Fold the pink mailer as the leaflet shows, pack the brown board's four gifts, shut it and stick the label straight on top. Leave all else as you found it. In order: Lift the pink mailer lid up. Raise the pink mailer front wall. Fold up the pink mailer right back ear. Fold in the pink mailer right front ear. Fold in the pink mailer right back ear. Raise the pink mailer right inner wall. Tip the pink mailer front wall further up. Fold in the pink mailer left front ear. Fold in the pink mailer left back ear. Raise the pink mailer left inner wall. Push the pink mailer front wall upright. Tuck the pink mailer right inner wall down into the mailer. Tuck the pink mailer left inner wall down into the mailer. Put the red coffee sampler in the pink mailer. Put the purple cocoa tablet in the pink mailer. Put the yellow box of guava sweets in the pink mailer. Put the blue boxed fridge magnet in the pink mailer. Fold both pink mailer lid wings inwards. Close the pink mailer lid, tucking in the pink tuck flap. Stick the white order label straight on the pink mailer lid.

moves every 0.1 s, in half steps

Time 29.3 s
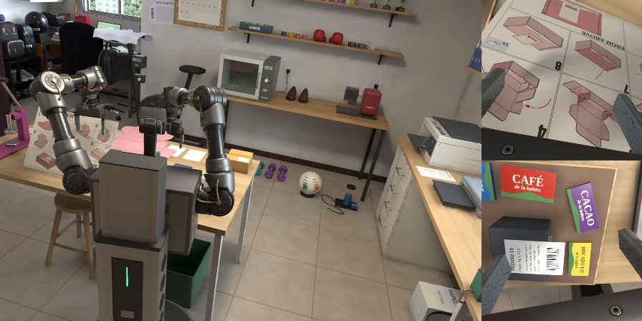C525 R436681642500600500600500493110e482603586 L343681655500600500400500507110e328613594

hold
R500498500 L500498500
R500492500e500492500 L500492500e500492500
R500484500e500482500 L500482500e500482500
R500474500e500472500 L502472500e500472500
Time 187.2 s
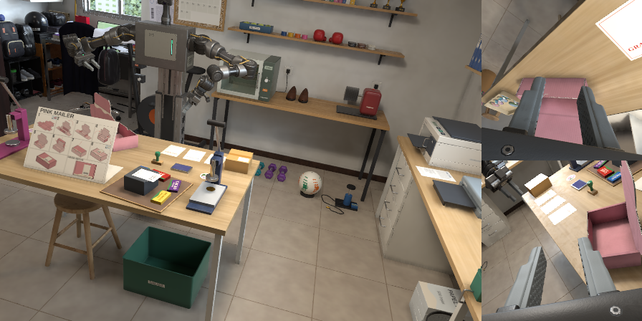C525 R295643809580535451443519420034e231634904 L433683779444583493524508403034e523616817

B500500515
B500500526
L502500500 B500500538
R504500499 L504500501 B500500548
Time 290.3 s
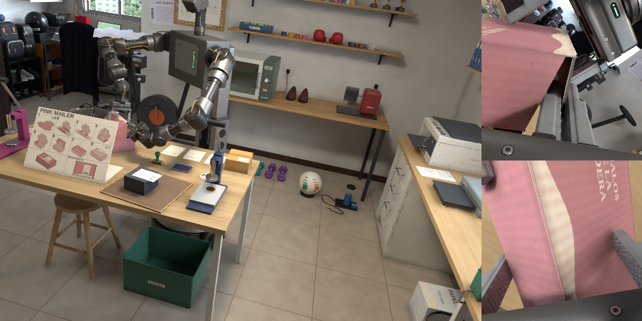C525 R345705750496598478423483439100e313609808 L364699742435496576562439550012e463659687

L502498502
L506498499
L516498486
L528500470
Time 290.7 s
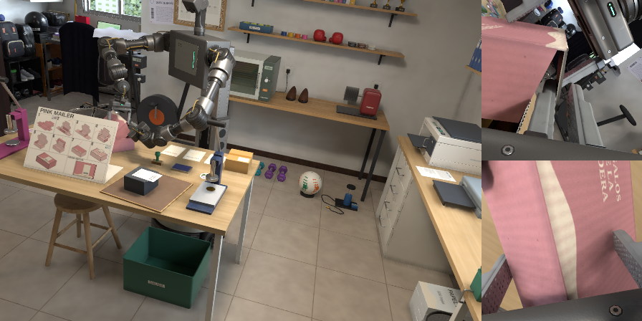C525 R345705750496598478423483438100e313609808 L366699740435496576562440550013e464658686

L538500455
R500502500500500500492 L545498446496498501500
R496504499497500504500 L554496434476492501500
R494506497493500509492 L559494424454486500500
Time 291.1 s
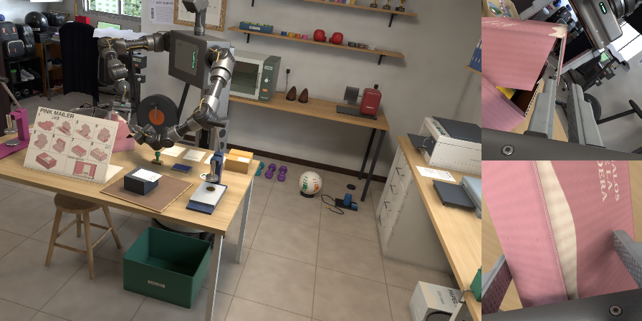C525 R344705750494597476423480439095e313610808 L376699728432505573560446559013e474653680

R493506495490500513500 L547486427441486498500
R496510497488500514492 L531478444439488494500
R493510493486500516500 L516472455438490492500
R491514495484500518492 L509474462443492493500
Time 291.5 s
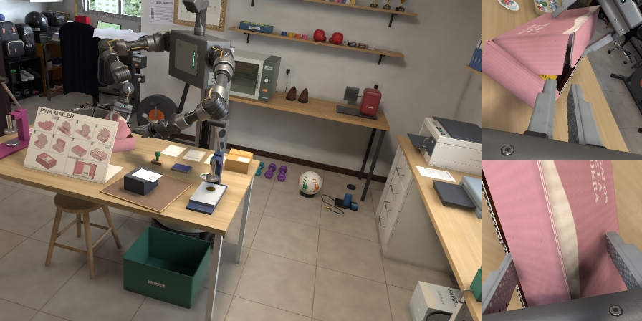C525 R343706749482593467427465442081e313612808 L382694717427536558552475582013e485634668

R491514495483500522500 L503482475463496495500
R496518499481500525492
R497518496481500525500e509534495 L500500500498500498500
R500520500483500520492e512532496 L498500500500500500500
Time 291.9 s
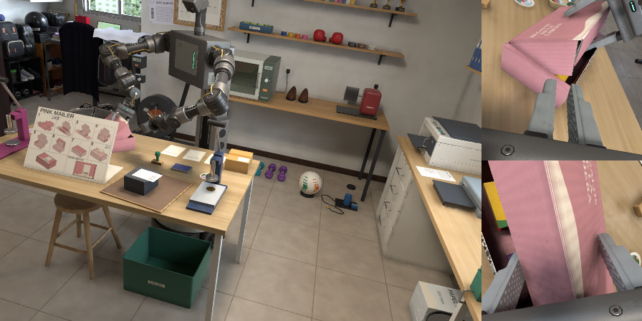C525 R342708748466582454435444448067e315618807 L383693715427544552551484585013e486628665

R500512500489500511500e506518499
Re502510502
hold
hold
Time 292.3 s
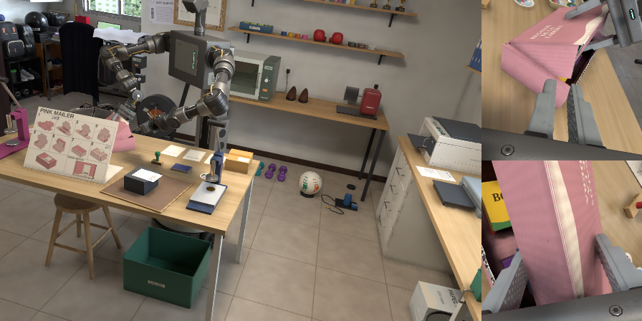C525 R342709748463579451437440450066e316621807 L382693715427544552551483585013e486628665

R500512500495500507492
R500518500486500518500
R502522500481500525492
R500520500481500525500
